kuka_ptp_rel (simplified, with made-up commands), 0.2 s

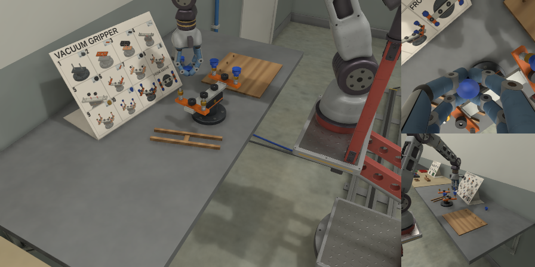R joints -20 22 101 0 57 156, 794 186 157, 0 -1 -100, -71 -70 0, 0, tips 19 -7 146, 18 8 146, -18 7 146, -18 -8 145. Torso joints 379. Base. Camera 269 1074 750, 36 -67 -65, -88 -47 0

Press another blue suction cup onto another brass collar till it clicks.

PTP_REL {A1 -5.29, A2 0.10, A3 -1.84, A4 0.01, A5 1.74, A6 5.28}
